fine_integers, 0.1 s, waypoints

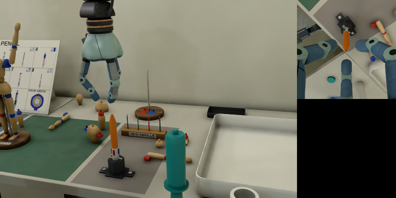R 359 -49 967, 0 0 -100, 60 -80 0, 32, tips 0 -24 147, 20 12 146, -21 12 147. Base. Camera -174 -542 1202, 78 54 -33, 56 -83 -4
35903,-4917,96657,-29752,-10008,61,3176,0,-2412,14688,2025,1205,14628,-2072,1202,14667,0,0,0

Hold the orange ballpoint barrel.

35499,-5851,95222,-29757,-10028,63,3153,0,-2390,14601,2071,1191,14637,-2092,1154,14635,-17,-4,0
